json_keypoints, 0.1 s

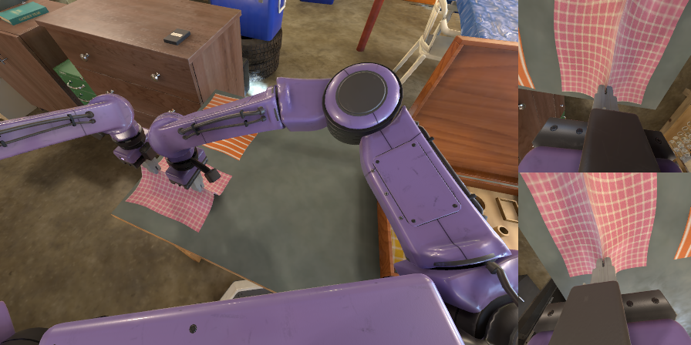R 428 128 58, 0 0 -100, 87 -50 0, 2. L 504 257 59, 0 -1 -100, -87 50 0, 2. Base. Camera 119 -8 582, 53 -6 -84, -12 -99 0
{"right": {"points": [428.3, 127.7, 177.7, 418.7, 133.3, 57.7, 438.0, 122.2, 57.7]}, "left": {"points": [504.0, 258.3, 178.6, 494.3, 262.9, 58.5, 513.7, 251.8, 58.6]}, "base": [0.0, 0.0, 0.000]}

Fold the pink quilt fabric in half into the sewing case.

{"right": {"points": [428.5, 127.9, 214.6, 418.5, 133.7, 94.6, 438.5, 122.1, 94.6]}, "left": {"points": [504.5, 258.4, 215.4, 494.2, 263.3, 95.4, 514.2, 251.8, 95.4]}}
